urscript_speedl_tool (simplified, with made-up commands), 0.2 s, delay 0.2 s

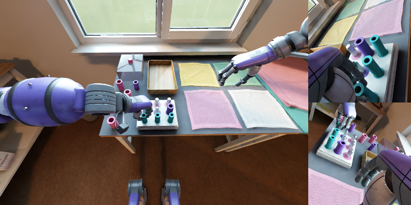R 310 295 305, 0 100 0, -98 0 20, 46, tips 15 17 125, 23 77 126, 6 77 125, -10 40 66. L -44 403 209, -1 100 0, -75 -1 -66, 16, tips 15 -29 124, 24 -61 126, 6 -60 126, -10 -43 56. Base. Head 0 55. Camera 493, 0 82 57, 100 0 0

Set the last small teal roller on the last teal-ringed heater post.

right: speedl(in_tool([0.000, 0.000, 0.000, 0.00, 0.00, 0.00]), a=5)
right: rq_move(135)
right: set_thumb([0.000, 0.000, 0.000])
right: set_index([0.000, 0.000, 0.000])
right: set_middle([0.000, 0.000, 0.000])
right: set_ring([0.000, 0.000, 0.000])
left: speedl(in_tool([0.000, 0.000, 0.000, 0.00, 0.00, 0.00]), a=5)
left: rq_move(212)
left: set_thumb([-0.009, 0.050, 0.010])
left: set_index([0.005, -0.031, 0.006])
left: set_middle([0.000, -0.025, 0.010])
left: set_ring([0.000, 0.000, 0.000])
set_base([0.000, 0.000, 0.00])
set_head([0.00, 0.00])
